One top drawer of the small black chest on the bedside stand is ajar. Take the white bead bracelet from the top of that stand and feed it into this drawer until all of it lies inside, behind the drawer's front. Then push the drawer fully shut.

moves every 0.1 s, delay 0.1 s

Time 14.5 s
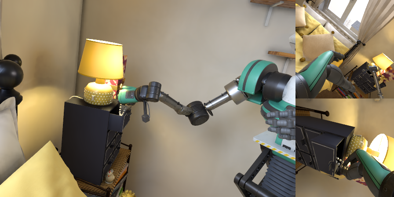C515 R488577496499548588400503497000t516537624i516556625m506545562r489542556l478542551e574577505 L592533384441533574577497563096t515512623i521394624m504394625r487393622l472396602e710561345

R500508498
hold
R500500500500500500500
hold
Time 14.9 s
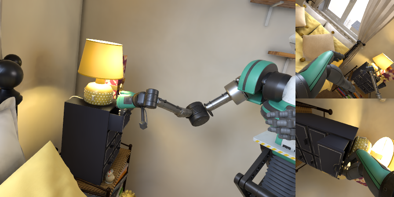C515 R488581495501544590400505499000t516538624i516556625m506545562r489542556l478542551e574577504 L592533384441533574577497563096t515512623i521394624m504394625r487393622l472396602e710561345

hold
R500499498t501508497i501492497
R500498496t500503499i500497499
R500498495t500499500i500501500
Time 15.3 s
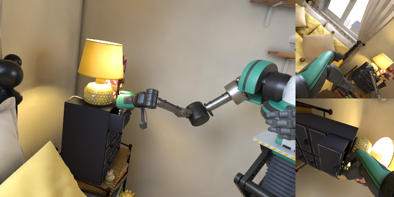C515 R488581495501544590400505499000t516537624i516556625m506545562r489542556l478542551e574577503 L592533384441533574577497563096t515512623i521394624m504394625r487393622l472396602e710561345

R499498494t500499500i500501500
R499497493t500498500i500502500
R499496493t500498500i500502500
R501493495495500501500t500495500i499505500m500500502r500499501l500499501
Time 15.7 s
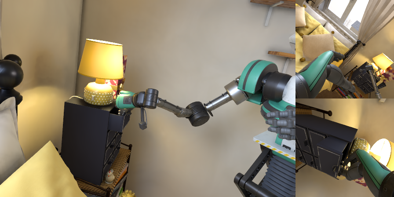C515 R487580492501544590400505499001t515535624i516558626m506545562r489542556l478542551e573576501 L592533384441533574577497563096t515512623i521394624m504394625r487393622l472396602e710561345

R503490498490500501500t500496500i499506500r501497503
R504487501486500501500m500499507r500498506l501498505
R505486503484500502500i499504500m500497506r500499505l501499504
R504488504482501502500m500499507l501498504
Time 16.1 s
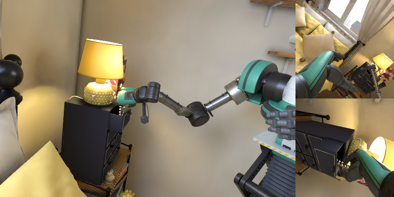C515 R488577491500554584400503498008t515531624i515564626m506545565r490540559l478540553e573576501 L592533384441533574577497563096t515512623i521394624m504394625r487393622l472396602e710561345

R503491505481503501500m500500505r500500502l500500504
R502493506482504501500i500499499r500500502l500500504
R503494506482504501500m500500502r500500502l500500502
R503494507482503501500i500498500r500500502l501500501
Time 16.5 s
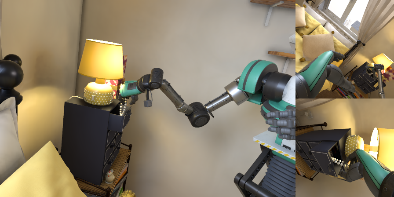C515 R489573492502574568400501501008t515531624i515566625m506543573r490540563l478539558e573577500 L592532384441533574577497563096t515512623i521394624m504394625r487393622l472396602e710561345

R503494508482503501500r500500502
R503494508482504501500
R503495509482504501500i500499500
R503495509482504501500
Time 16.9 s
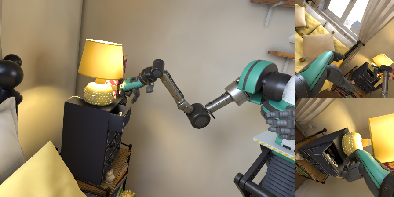C515 R491572494503589546400500506008t515531624i515564625m507543574r490540566l479539559e574578499 L592532384441533574577497563096t515512623i521394624m504394625r487393622l472396602e710561345

R503496509483504501500
R503495509483504501500
R503496509483503502500e501501499
R503496507486503501500
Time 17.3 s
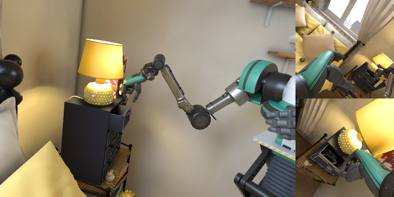C515 R492570497504597523401501512007t515531624i515564625m507543574r490540566l479539559e574578497 L592533384441533574577497563096t515512623i521394624m504394625r487393622l472396602e710561345

R502498505490502500500
R501498502495501500500
R501499501498501500500
hold
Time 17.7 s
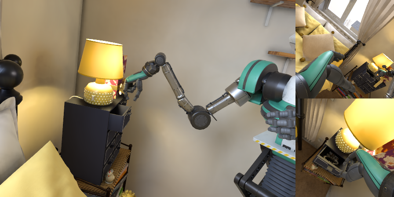C515 R493569498503600507401502514007t515531624i515564625m507543574r490540566l479539559e575578497 L592532384441533574577497563096t515512623i521394624m504394625r487393622l472396602e710561345

hold
hold
R503501498500500503500
R507503496500499506500
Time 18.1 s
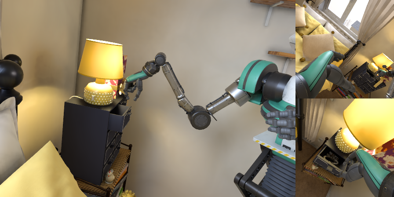C515 R493569499503600507401502515007t515531624i515564625m507543574r490540566l479539559e575578497 L592532384441533574577497563096t515512623i521394624m504394625r487393622l472396602e710561345

R512505494501499510500
R515506492502500513500
R518508490502500516500
R519510490501499517500
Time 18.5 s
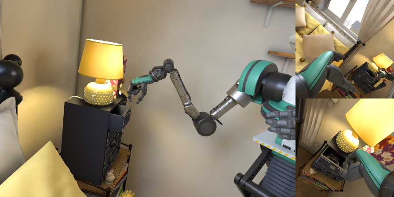C515 R497571496487599509402486514007t515531624i515564625m507543574r490540566l479539559e583585496 L592533384441533574577497563096t515512623i521394624m504394625r487393622l472396602e710561345

R519512491501499518500e550525512
R516514493501500518500e551520523
R513516494502500518500e552515530
R511518495502500518500e551509530
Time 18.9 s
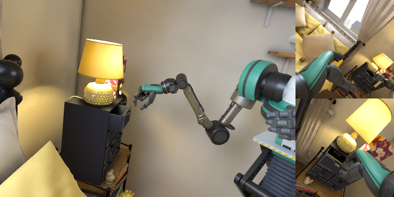C515 R503576492463592510409461513007t515531624i515564625m507543574r490540566l479539559e602595501 L592533384441533574577497563096t515512623i521394624m504394625r487393622l472396602e709561345

R509521496501499519500e550504529
R507523497501499519500e548500525
R504524499501499519500e543497518
R503525500501500519500e538497508
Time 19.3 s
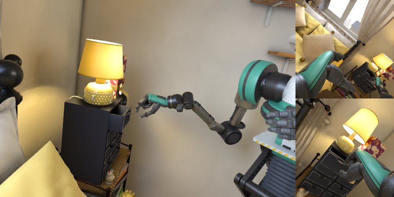C515 R506584491440579512422439511007t515531624i515564625m507543574r490540566l479539559e623598512 L592532384441533574577497563096t515512623i521394624m504394625r487393622l472396602e709561345

R502527501501500519500e534499496
R500527501502499518500e529501482
R497522500502499517500e520502474
R494517500501499514500e509502476
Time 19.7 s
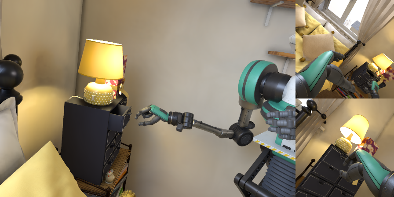C515 R506594491422561513439421509007t515531624i515564625m507543574r490540566l479539559e637597511 L592532384441533574577497563096t515512623i521394624m504394625r487393622l472396602e709561345

R487511500501499509500e493502493
R480506502e480502509
R479502504e476501515
R482500504e479500513
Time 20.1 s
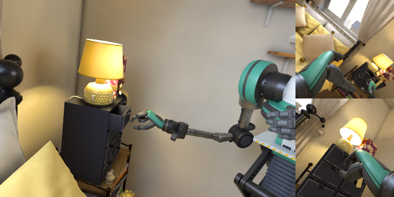C515 R500598492416552512448415507007t515531624i515564625m507543574r490540566l479539559e635598507 L592533384441533574577497563096t515512623i521394624m504394625r487393622l472396602e709561345

R484499503e480498514
R483499502e478497516
R480499503e476496516
R478500503e477497510
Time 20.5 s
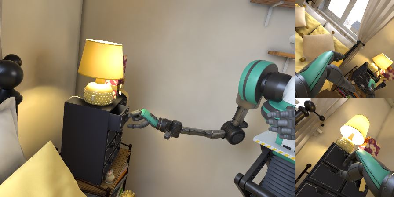C515 R493598493416552513448415507006t515531624i516561625m507543574r490540566l479539559e627597513 L592532384441533574577497563096t515512623i521394624m504394625r487393622l472396602e709561345

R479500503i500504501e480498503
R481500503i499505501e483499499
R486499502e487499499
R490499501i499505502
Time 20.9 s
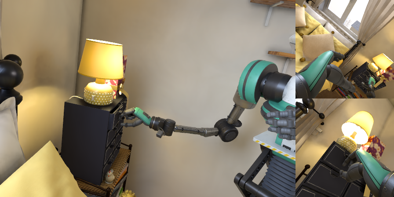C515 R486598494416553512448415508006t515531624i516561625m507543574r490540566l479539559e619596516 L592532384441533574577497563096t515512623i521394624m504394625r487393622l472396602e709561345

R493499501i499506502
R495499501
R496500501i499507501
R496499501
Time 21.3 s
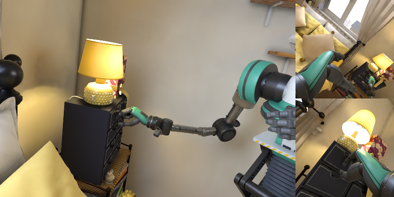C515 R483598494416553512448415508006t515531624i515561625m507543574r490540566l479539559e616596515 L592532384441533574577497563096t515512623i521394624m504394625r487393622l472396602e709561345

R496499501i499507501
R497499501
R497499501i499508502
hold
R496500501
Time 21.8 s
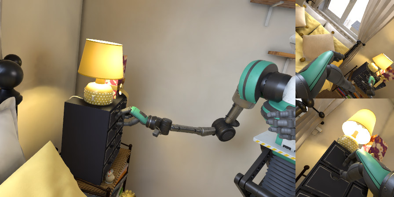C515 R482598494416553512448415507006t515531624i516560625m507543574r490540566l479539559e615596515 L592532384441533574577497563096t515512623i521394624m504394625r487393622l472396602e709561345

R496500501i498510502
R495501501i498511502
R495501501i498512502
R495501501i498514502
hold
Ri498516503
Ri497517503
R497501501t500496500i497521502
R503500500499500497500t500490500i498529501
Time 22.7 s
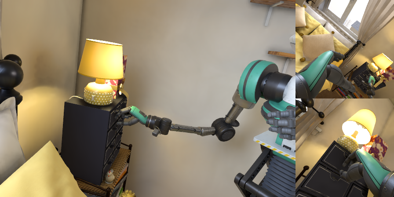C515 R482598494416552512448415507005t515531624i516559624m507543574r490540566l479539559e614596515 L592532384441533574577497563096t515512623i521394624m504394625r487393622l472396602e709561345

R511497499499501494500t500486500i498537499
R522492497498501491500t500485500i499540497
R532487495498500488500i500534495e515493524
R541483493498500486500i500527495e516489531
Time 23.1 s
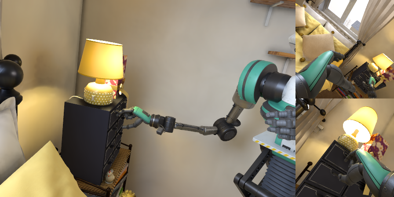C515 R488598493421560512440420510034t515515624i515587625m507543574r490540566l479539559e618596517 L591533384441533574577497563096t515512623i521394624m504394625r487393622l472396602e709561345

R546486492498500484500i500516497
R544491493498499484500i500490503
R538493494498499485500i500478505
R528494495499500489500i501479503
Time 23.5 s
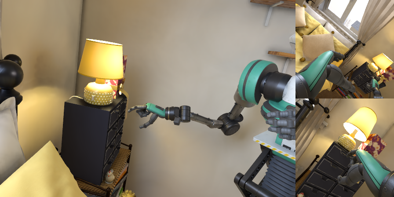C515 R506593491435575509426434512044t515512624i515599623m506543574r490540566l479539559e625592528 L592532384441533574577497563096t515512623i521394624m504394625r487393622l472396602e710561345

R519496496499500492500i500488501
R510498498i500495500
hold
hold
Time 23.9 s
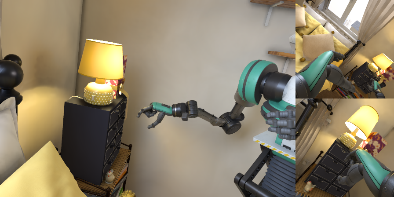C515 R513591489442581508420441512036t515512624i515582625m506543574r490540566l479539559e627591530 L592533384441533574577497563096t515512623i521394624m504394625r487393622l472396602e710561345

hold
hold
hold
hold
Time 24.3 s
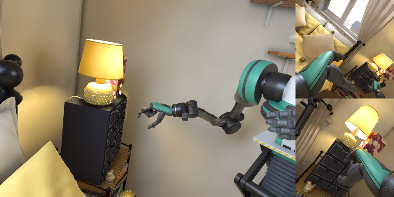C515 R513592490442581508420442512035t515512624i515582625m506543574r490540566l479539559e627591530 L592532384441533574577497563096t515512623i521394624m504394625r487393622l472396602e710561345

hold
hold
hold
hold
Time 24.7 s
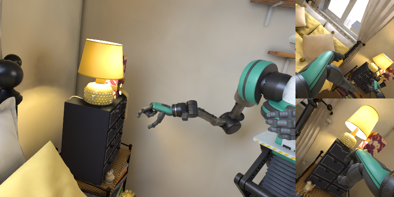C515 R513592490442581508420442512035t515512624i515582625m506543574r490540566l479539559e627591530 L592532384441533574577497563096t515512623i521394624m504394625r487393622l472396602e710561345

done
